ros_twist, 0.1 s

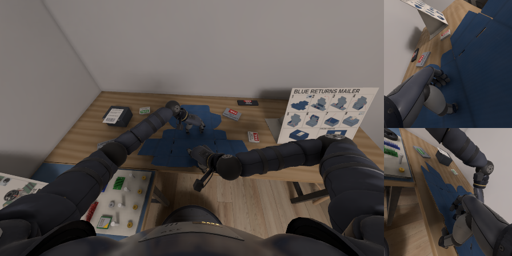R 354 -21 76, 10 8 -99, 78 61 13, 30, tips 17 15 107, 16 77 108, 6 44 75, -10 40 66, -22 39 60. L 568 -22 17, -1 -1 -100, -17 98 -1, 59, tips 14 -9 124, 21 -84 126, 4 -83 125, -12 -85 122, -28 -87 109. Base. Head -1 52. Camera 120 -1 630, 62 -1 -79, -1 -100 0

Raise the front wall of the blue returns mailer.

right_twist: {linear: {x: 0.104, y: -0.008, z: 0.160}, angular: {x: -0.29, y: 0.35, z: 0.01}}
right_gripper: {position: 0.028}
right_thumb: {thumb_x: 0.000, thumb_y: 0.000, thumb_z: 0.000}
right_index: {index_x: 0.000, index_y: 0.000, index_z: 0.000}
right_middle: {middle_x: 0.000, middle_y: 0.000, middle_z: 0.000}
right_ring: {ring_x: 0.000, ring_y: 0.000, ring_z: 0.000}
right_little: {little_x: 0.000, little_y: 0.000, little_z: 0.000}
left_twist: {linear: {x: 0.000, y: 0.000, z: 0.000}, angular: {x: 0.00, y: 0.00, z: 0.00}}
left_gripper: {position: 0.063}
left_thumb: {thumb_x: 0.000, thumb_y: 0.000, thumb_z: 0.000}
left_index: {index_x: 0.006, index_y: -0.014, index_z: -0.012}
left_middle: {middle_x: 0.007, middle_y: -0.015, middle_z: -0.003}
left_ring: {ring_x: 0.000, ring_y: 0.000, ring_z: 0.000}
left_little: {little_x: 0.000, little_y: 0.000, little_z: 0.000}
cmd_vel: {linear: {x: 0.000, y: 0.000}, angular: {z: 0.00}}
head: {pan: 0.00, tilt: 0.00}
